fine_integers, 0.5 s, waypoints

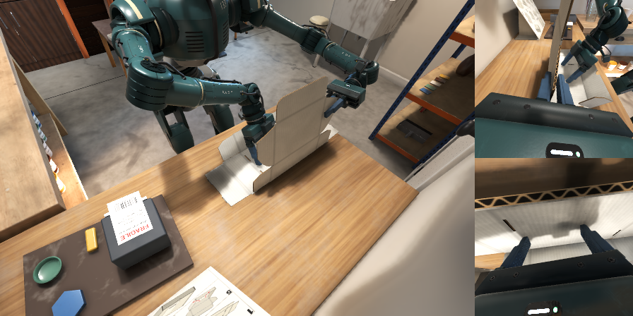R 488 -48 18, 55 4 -83, -8 100 0, 99. L 550 116 150, -4 -95 -32, -97 11 -21, 12. Base. Camera 763 -486 610, -43 45 -78, 67 74 5
48756,-4796,1818,-1070,25542,284,9885,54986,11645,15000,12589,-16527,11529,1225,0,0,0

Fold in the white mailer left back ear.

48440,-4773,746,-1328,25766,89,9960,57792,11252,15769,14578,-12283,11940,1823,0,5,1
